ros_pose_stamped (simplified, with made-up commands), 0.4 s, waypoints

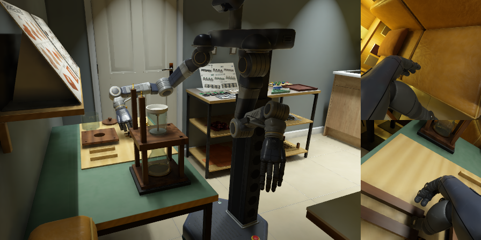R 489 -256 38, -23 2 -97, 7 100 0, 27, tips 15 26 125, 24 68 126, 6 68 125, -10 40 66, -21 39 59. L 223 481 86, 0 0 -100, -70 -72 0, 96, tips 15 12 123, 21 -106 124, 4 -106 125, -13 -107 122, -28 -104 102. Base. Camera 810 1046 547, -41 -86 -32, -90 43 0
right_pose: {position: {x: 0.4893, y: -0.2561, z: 0.0377}, orientation: {x: -0.037, y: -0.993, z: -0.006, w: 0.114}}
right_gripper: {position: 0.0270}
right_thumb: {thumb_x: 0.0147, thumb_y: 0.0259, thumb_z: 0.1249}
right_index: {index_x: 0.0242, index_y: 0.0675, index_z: 0.1258}
right_middle: {middle_x: 0.0064, middle_y: 0.0683, middle_z: 0.1255}
right_ring: {ring_x: -0.0096, ring_y: 0.0404, ring_z: 0.0660}
right_little: {little_x: -0.0210, little_y: 0.0393, little_z: 0.0594}
left_pose: {position: {x: 0.2229, y: 0.4808, z: 0.0865}, orientation: {x: -0.927, y: 0.376, z: 0.001, w: 0.001}}
left_gripper: {position: 0.0960}
left_thumb: {thumb_x: 0.0150, thumb_y: 0.0120, thumb_z: 0.1231}
left_index: {index_x: 0.0211, index_y: -0.1057, index_z: 0.1242}
left_middle: {middle_x: 0.0040, middle_y: -0.1062, middle_z: 0.1253}
left_ring: {ring_x: -0.0126, ring_y: -0.1069, ring_z: 0.1215}
left_little: {little_x: -0.0282, little_y: -0.1044, little_z: 0.1022}
base: {forward: 0.0000, left: 0.0000, turn_left: 0.000}

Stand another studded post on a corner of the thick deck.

right_pose: {position: {x: 0.4894, y: -0.2556, z: 0.0256}, orientation: {x: -0.037, y: -0.993, z: -0.006, w: 0.113}}
right_thumb: {thumb_x: 0.0146, thumb_y: 0.0255, thumb_z: 0.1249}
right_ring: {ring_x: -0.0096, ring_y: 0.0404, ring_z: 0.0661}
right_little: {little_x: -0.0216, little_y: 0.0393, little_z: 0.0596}
left_pose: {position: {x: 0.2229, y: 0.4810, z: 0.0864}, orientation: {x: -0.927, y: 0.376, z: 0.002, w: 0.001}}
base: {forward: 0.0001, left: 0.0000, turn_left: 0.000}
